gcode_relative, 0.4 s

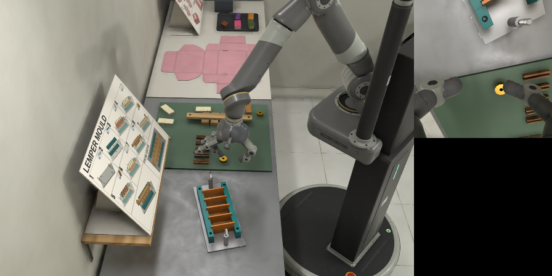R 287 432 108, 2 2 -100, 90 44 3, 54, tips 0 -40 163, 30 124 157, 0 38 165, -30 122 159. Base. Camera -472 1307 1269, 52 -52 -68, -72 -70 -2

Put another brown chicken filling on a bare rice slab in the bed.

G91 G1 X56.7 Y-93.8 Z1.4 A-0.2 B0.3 C-23.5 S54.2
